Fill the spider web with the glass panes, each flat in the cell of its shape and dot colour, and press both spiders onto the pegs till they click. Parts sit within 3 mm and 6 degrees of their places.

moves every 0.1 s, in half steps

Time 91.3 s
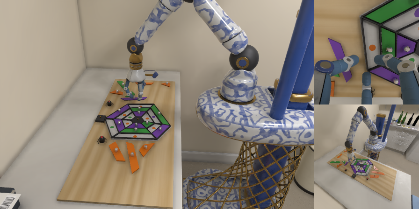C531 R480652527500600500441500419033t500475647i521512647m479512647e536530513

R468504600500518500500
R476508571500512500500
R488506537502508501500
R496502515
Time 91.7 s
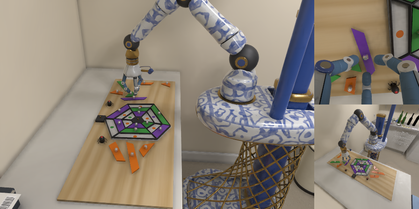C531 R476654540500600500435500424033t500475647i521512646m479512647e534536520

hold
hold
hold
R501510498t500503500i498499500m502499500
R500524500t500505500i496498500m504497500
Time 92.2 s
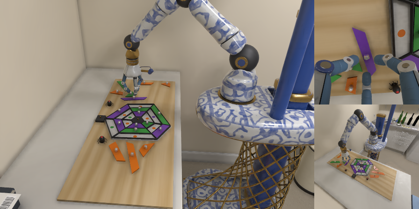C531 R476654541500600501435500424032t500476646i521512646m479512647e533537520

R500530500
R500528500t500505500i496498500m504497500
R500520500t500505500i496498500m505498500
R500512500t500505500i496498500m505498500
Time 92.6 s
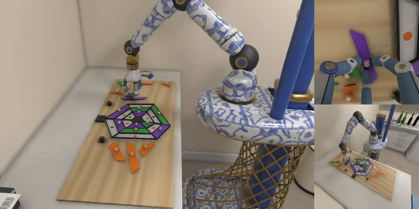C531 R476660541500600501435500424021t500482647i517510647m484509647e531540521

Rt500505500i496498500m505498500
Rt500505500i496497500m505497500
Rt500505500i496497500m505497500
R500500500t500505500i496497500m505497500
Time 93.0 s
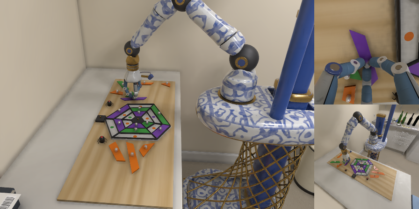C531 R476661541500600501435500424011t500488647i513507647m489507647e531540522

R500498500t500501499i498499499m502498499
R500490500t500504497i494497496m506496496
R501480498t500508495i490494494m510494493
R505466494500506500500t500510495i489494493m512493492
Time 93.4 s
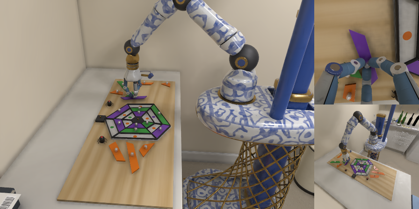C531 R476659541500600501435500424008t500488646i511506646m490506647e532539521

R512458482500516500500i490494494m511494493
R525462456500538500500t500509496m510494494
R541472430500560500500
R550486412498574499500m510493494
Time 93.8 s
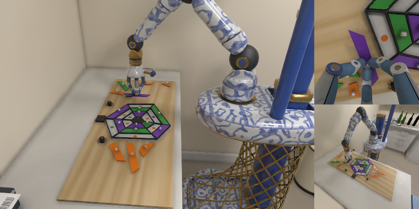C531 R482651531499600501416500445008t500489646i511506646m490506646e537530513

R557498404498582499500
R559504401500586497500
R559506401500584497500
R553508409500578500500
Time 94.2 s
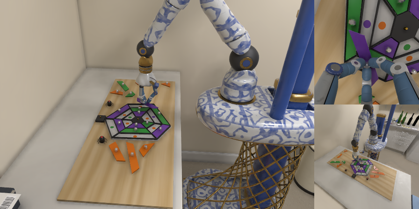C531 R495652510500600501400500505008t500489646i511506646m490506646e541523497

R546510421500568500500
R532506448498546499500
R516504474498524499500
R505502491
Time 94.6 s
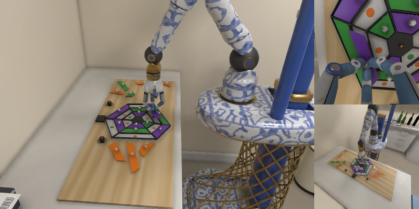C531 R502653498500600500409500541008t500489646i511506646m490506646e544521488

hold
hold
hold
R502510501500502500500
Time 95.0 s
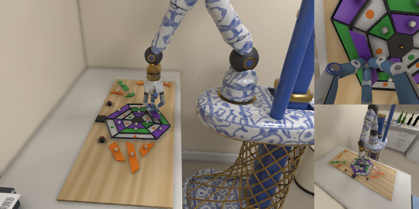C531 R502654497500600500409500542008t500489646i511506646m490506646e544521488

R502520501500504500500
R502524501
R500522500
R500518500
